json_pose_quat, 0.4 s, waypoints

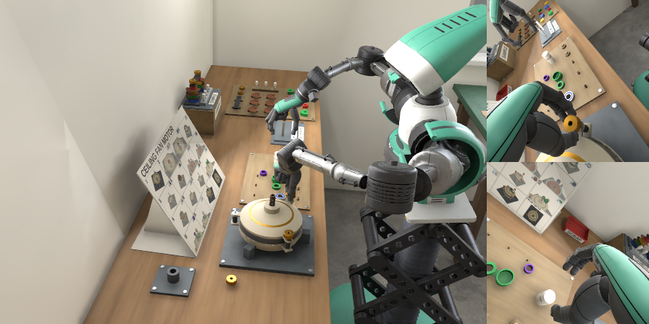R 448 -215 150, 0 1 -100, 100 1 0, 56, tips 15 11 124, 24 82 125, 7 82 126, -10 40 66, -21 39 60. L 411 96 105, 0 2 -100, -4 100 2, 19, tips 13 -30 124, 24 -64 125, 6 -63 125, -10 -40 58, -21 -40 53. Base. Camera 455 1283 926, 7 -85 -52, -99 -10 3
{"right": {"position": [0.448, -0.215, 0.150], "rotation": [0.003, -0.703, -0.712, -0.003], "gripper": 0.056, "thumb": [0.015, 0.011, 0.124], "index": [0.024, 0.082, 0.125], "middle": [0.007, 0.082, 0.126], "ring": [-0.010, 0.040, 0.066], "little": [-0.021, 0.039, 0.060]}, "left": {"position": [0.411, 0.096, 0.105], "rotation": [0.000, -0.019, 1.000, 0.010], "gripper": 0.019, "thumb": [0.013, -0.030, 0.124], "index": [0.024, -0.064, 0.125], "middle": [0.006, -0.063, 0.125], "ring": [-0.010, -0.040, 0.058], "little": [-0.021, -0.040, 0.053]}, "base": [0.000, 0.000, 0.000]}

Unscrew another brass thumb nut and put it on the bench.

{"right": {"ring": [-0.010, 0.041, 0.066]}, "left": {"position": [0.407, 0.096, 0.104], "rotation": [-0.001, -0.313, 0.950, 0.008], "gripper": 0.004, "thumb": [0.020, -0.050, 0.118], "index": [0.022, -0.053, 0.122], "middle": [0.005, -0.055, 0.122], "ring": [-0.010, -0.041, 0.057], "little": [-0.021, -0.040, 0.052]}}
